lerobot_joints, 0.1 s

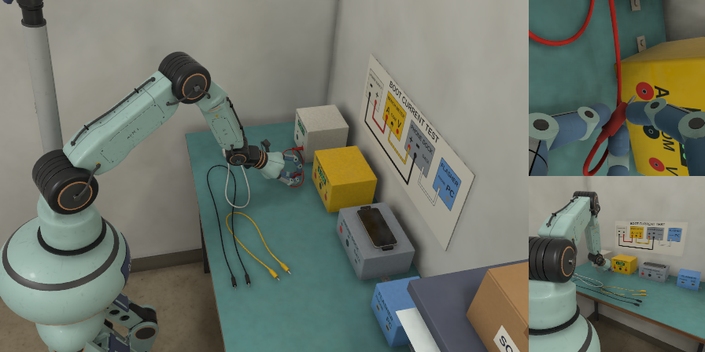R joints -25 51 101 32 -35 28, 630 236 52, 80 7 -60, 48 -67 57, 13, tips 0 -15 146, 15 8 145, -9 7 146. Torso joints 291. Base. Camera 220 -968 1119, 19 74 -65, 97 -23 2
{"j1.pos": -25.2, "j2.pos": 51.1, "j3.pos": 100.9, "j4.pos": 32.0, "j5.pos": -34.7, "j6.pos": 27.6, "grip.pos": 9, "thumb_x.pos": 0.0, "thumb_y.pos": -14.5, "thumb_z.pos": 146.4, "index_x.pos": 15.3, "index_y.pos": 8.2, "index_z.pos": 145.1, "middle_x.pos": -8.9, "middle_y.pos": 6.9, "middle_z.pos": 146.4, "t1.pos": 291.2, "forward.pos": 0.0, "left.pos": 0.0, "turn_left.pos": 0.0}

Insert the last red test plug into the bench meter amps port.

{"j1.pos": -25.6, "j2.pos": 51.8, "j3.pos": 100.2, "j4.pos": 34.1, "j5.pos": -35.9, "j6.pos": 29.6, "grip.pos": 0, "thumb_x.pos": 0.0, "thumb_y.pos": -11.2, "thumb_z.pos": 145.1, "index_x.pos": 14.0, "index_y.pos": 7.7, "index_z.pos": 144.6, "middle_x.pos": -5.8, "middle_y.pos": 3.3, "middle_z.pos": 144.5, "t1.pos": 291.2, "forward.pos": 0.1, "left.pos": 0.0, "turn_left.pos": 0.0}
